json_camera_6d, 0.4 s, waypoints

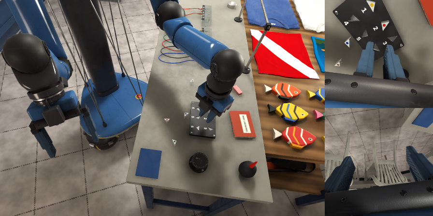R -219 86 493, 20 87 45, 92 -32 20, 94. L 146 24 654, -3 56 83, 65 64 -41, 21. Camera 623, 3 -56 -83
{"right": {"position": [-0.219, 0.086, 0.493], "rotation": [-0.325, -0.379, 0.867, 0.924, -0.325, 0.204], "gripper": 0.094}, "left": {"position": [0.146, 0.024, 0.654], "rotation": [0.760, -0.528, 0.379, 0.649, 0.642, -0.407], "gripper": 0.021}}

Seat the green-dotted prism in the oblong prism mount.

{"right": {"position": [-0.219, 0.087, 0.493], "rotation": [-0.324, -0.379, 0.867, 0.924, -0.326, 0.203], "gripper": 0.094}, "left": {"position": [0.079, 0.064, 0.625], "rotation": [0.043, -0.832, 0.553, 0.999, 0.051, 0.000], "gripper": 0.021}}
